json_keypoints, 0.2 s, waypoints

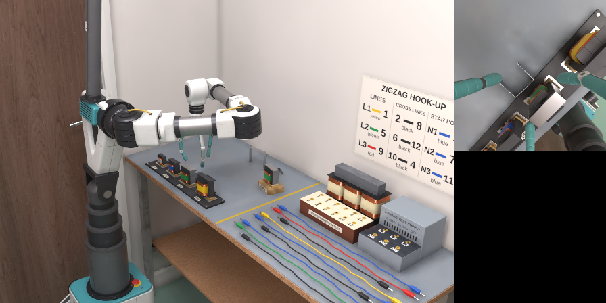R 387 -90 909, 2 0 -100, -98 -22 -2, 91, tips 0 -52 199, 45 25 200, -45 26 200. Base. Camera -622 -1761 1837, 51 75 -42, 82 -57 0
{"arm": {"points": [384.9, -90.2, 1029.2, 441.7, -77.6, 910.4, 333.3, -101.9, 908.0], "thumb": [0.0, -52.5, 199.5], "index": [44.8, 25.2, 199.7], "middle": [-45.1, 25.6, 199.9]}, "base": [0.0, 0.0, 0.000]}

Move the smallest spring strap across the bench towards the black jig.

{"arm": {"points": [422.3, -101.3, 1034.1, 473.6, -74.3, 915.2, 376.5, -128.5, 913.1], "thumb": [0.0, -52.3, 199.5], "index": [45.0, 25.4, 199.7], "middle": [-45.5, 25.7, 199.9]}}
